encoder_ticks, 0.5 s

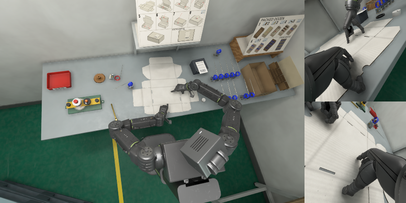R joints 58 45 -78 89 90 -48 -39, 513 -143 11, 0 -2 -100, 31 95 -2, 58, tips 12 -7 103, 13 90 103, 5 37 62, -8 34 56, -18 32 50. L joints 45 37 -93 123 2 -58 84, 369 -20 2, 3 -30 -95, -91 38 -15, 29, tips 15 -11 91, 13 -68 91, 5 -36 62, -9 -34 55, -18 -33 50. Torso joints 822. Base. Camera 142 246 1133, 27 -14 -95, -16 -98 9
2703,2564,1158,3056,3069,1505,1603,58,12,-7,103,13,90,103,5,37,62,-8,34,56,-18,32,50,2561,2464,993,3444,2069,1389,3005,29,15,-11,91,13,-68,91,5,-36,62,-9,-34,55,-18,-33,50,822,0,0,2048

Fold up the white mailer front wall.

2698,2556,1151,3044,3063,1506,1604,58,16,-7,103,13,95,100,6,36,62,-8,34,56,-17,32,50,2535,2475,1004,3449,1977,1411,3021,29,12,-10,90,13,-68,91,5,-36,62,-9,-34,55,-17,-33,50,821,0,0,2048
